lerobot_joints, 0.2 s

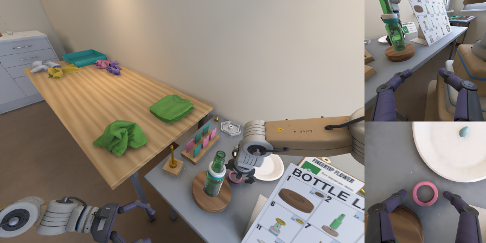R joints 96 6 -123 85 -59 -9 -84, 461 -151 18, 25 -8 -97, -29 -96 0, 77, tips 0 -47 146, 0 47 147. L joints 9 70 -59 125 -14 15 119, 220 137 77, 16 -93 -34, -99 -17 0, 55, tips 0 36 146, 0 -36 147. Torso joints 407. Base. Head 10 40. Camera 114 16 585, 75 13 -65, 17 -99 0
{"right_j1.pos": 96.1, "right_j2.pos": 6.1, "right_j3.pos": -123.3, "right_j4.pos": 84.6, "right_j5.pos": -59.0, "right_j6.pos": -9.0, "right_j7.pos": -83.9, "right_grip.pos": 61, "right_thumb_x.pos": 0.0, "right_thumb_y.pos": -47.5, "right_thumb_z.pos": 145.8, "right_index_x.pos": 0.0, "right_index_y.pos": 46.5, "right_index_z.pos": 146.5, "left_j1.pos": 8.5, "left_j2.pos": 70.4, "left_j3.pos": -58.5, "left_j4.pos": 125.1, "left_j5.pos": -13.9, "left_j6.pos": 15.1, "left_j7.pos": 118.6, "left_grip.pos": 44, "left_thumb_x.pos": 0.0, "left_thumb_y.pos": 36.4, "left_thumb_z.pos": 146.0, "left_index_x.pos": 0.0, "left_index_y.pos": -35.5, "left_index_z.pos": 146.6, "t1.pos": 406.8, "forward.pos": 0.0, "left.pos": 0.0, "turn_left.pos": 0.0, "pan.pos": 9.9, "tilt.pos": 40.0}

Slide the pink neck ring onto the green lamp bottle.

{"right_j1.pos": 96.2, "right_j2.pos": 6.2, "right_j3.pos": -123.3, "right_j4.pos": 84.7, "right_j5.pos": -59.0, "right_j6.pos": -9.0, "right_j7.pos": -83.9, "right_grip.pos": 57, "right_thumb_x.pos": 0.0, "right_thumb_y.pos": -41.5, "right_thumb_z.pos": 145.8, "right_index_x.pos": 0.0, "right_index_y.pos": 41.5, "right_index_z.pos": 146.5, "left_j1.pos": 8.5, "left_j2.pos": 70.4, "left_j3.pos": -58.5, "left_j4.pos": 125.1, "left_j5.pos": -13.9, "left_j6.pos": 15.1, "left_j7.pos": 118.5, "left_grip.pos": 44, "left_thumb_x.pos": 0.0, "left_thumb_y.pos": 36.2, "left_thumb_z.pos": 146.0, "left_index_x.pos": 0.0, "left_index_y.pos": -35.9, "left_index_z.pos": 146.7, "t1.pos": 406.8, "forward.pos": 0.2, "left.pos": 0.2, "turn_left.pos": 0.0, "pan.pos": 9.9, "tilt.pos": 40.0}
